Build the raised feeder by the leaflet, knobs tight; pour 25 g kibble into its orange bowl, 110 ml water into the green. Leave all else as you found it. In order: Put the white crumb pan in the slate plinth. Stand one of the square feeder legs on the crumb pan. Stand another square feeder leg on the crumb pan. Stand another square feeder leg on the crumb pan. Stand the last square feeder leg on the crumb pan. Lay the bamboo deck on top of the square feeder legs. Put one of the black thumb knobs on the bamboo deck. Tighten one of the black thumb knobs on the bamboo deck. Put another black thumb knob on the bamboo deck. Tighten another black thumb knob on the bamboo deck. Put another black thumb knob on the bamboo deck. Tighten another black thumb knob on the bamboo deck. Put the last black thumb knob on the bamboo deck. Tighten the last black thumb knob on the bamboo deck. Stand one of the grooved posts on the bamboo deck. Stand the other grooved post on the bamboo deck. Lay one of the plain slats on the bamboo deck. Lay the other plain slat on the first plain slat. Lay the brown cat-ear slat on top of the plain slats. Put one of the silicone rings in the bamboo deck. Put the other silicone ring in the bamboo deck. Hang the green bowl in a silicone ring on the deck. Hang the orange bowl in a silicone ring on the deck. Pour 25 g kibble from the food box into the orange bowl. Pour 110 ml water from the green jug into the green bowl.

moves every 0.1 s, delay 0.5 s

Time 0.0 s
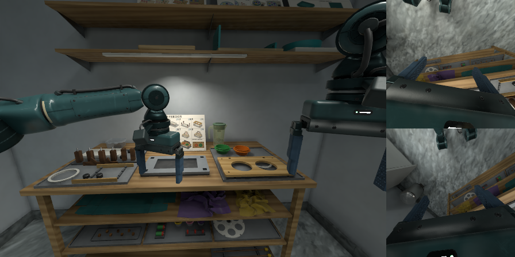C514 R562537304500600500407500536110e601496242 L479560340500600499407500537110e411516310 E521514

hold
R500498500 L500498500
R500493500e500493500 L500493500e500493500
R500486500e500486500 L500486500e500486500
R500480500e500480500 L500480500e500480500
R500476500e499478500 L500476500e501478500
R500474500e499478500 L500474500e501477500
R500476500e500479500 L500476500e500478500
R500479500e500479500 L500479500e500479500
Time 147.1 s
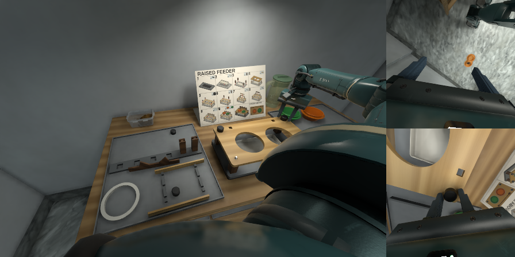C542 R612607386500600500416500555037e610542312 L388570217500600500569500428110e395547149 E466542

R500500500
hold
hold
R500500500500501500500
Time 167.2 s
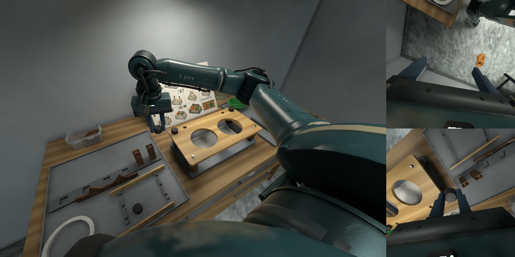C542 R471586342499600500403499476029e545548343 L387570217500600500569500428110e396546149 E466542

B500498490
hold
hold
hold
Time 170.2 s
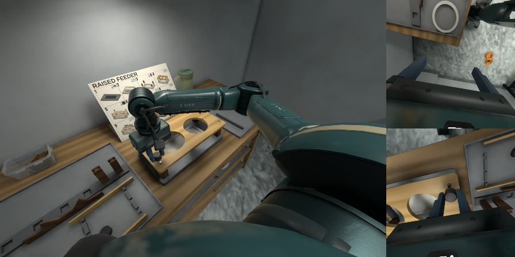C542 R472603325500600500428500431029e545556342 L387570217500600500569500428110e396546149 E466542

R501505499
R500506500
R500506500
R500506500
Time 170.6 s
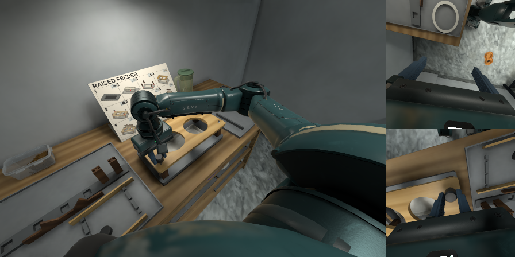C542 R473604324500600501428500431029e546556342 L387570217500600500569500428110e396546149 E466542

R500504500
R500500500
hold
hold
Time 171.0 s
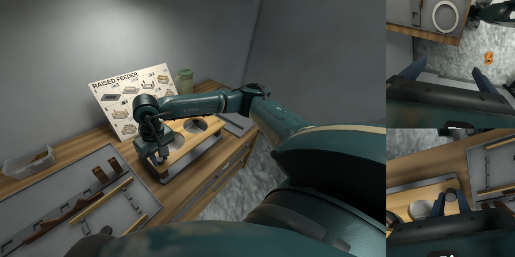C542 R474606323500600501428500431029e546558342 L387570217500600500569500428110e396546149 E466542

hold
hold
hold
R500500500500522500500
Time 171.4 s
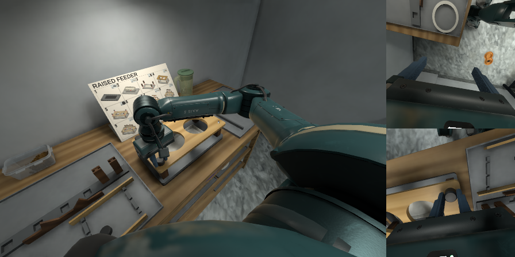C542 R474607323499600501428500431029e547558342 L387570217500600500569500428110e396546149 E466542

R500500500500545500500
R500500500500555500500
R499500500500555500500
R499500500500556500500
R500501500501556501500
R500501500501555501500
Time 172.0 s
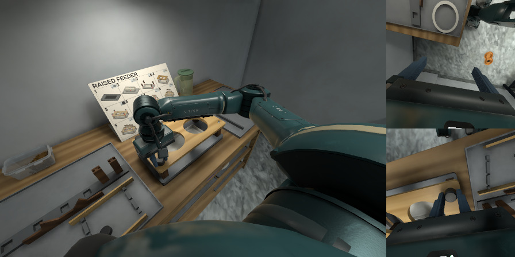C542 R474607323499600501414500448029e546559341 L387570217500600500569500428110e396546149 E466542

R500501500500556501500
R499501500500556501500
R500501500501555501500
R500501500501556501500
